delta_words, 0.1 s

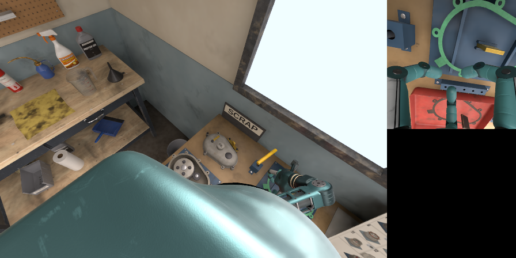R 393 783 152, 3 100 0, 45 -2 -89, 37, tips 0 -27 136, 24 14 136, -23 13 136. Base. Camera 864, 0 86 52, 100 0 0

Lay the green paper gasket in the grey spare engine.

R left 4 down 12 away 4 close 1t500500500i499500500m500500500
